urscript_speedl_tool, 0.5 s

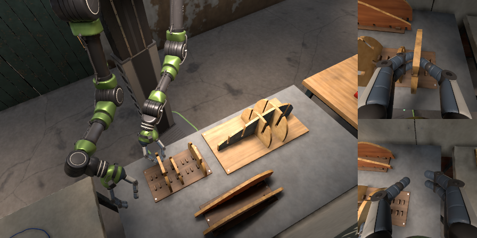R -271 790 177, 42 71 -57, -81 0 -59, 29, tips 0 -24 146, 12 22 147, -12 22 147. L -186 869 366, 33 65 -69, -90 0 -43, 6, tips 0 10 145, 12 -13 147, -12 -13 147. Base. Camera 1044, -9 83 56, 99 11 0

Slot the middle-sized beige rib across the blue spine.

speedl(in_tool([0.000, 0.000, 0.000, 0.00, 0.00, 0.00]), a=5) # right
rq_move(195) # right
set_thumb([0.000, 0.000, 0.000]) # right
set_index([0.000, 0.000, 0.000]) # right
set_middle([0.000, 0.000, 0.000]) # right
speedl(in_tool([0.126, -0.146, -0.106, 0.00, 0.01, 0.01]), a=5) # left
rq_move(255) # left
set_thumb([0.000, 0.000, 0.000]) # left
set_index([0.000, 0.000, 0.000]) # left
set_middle([0.000, 0.000, 0.000]) # left
set_base([0.000, 0.000, 0.000])
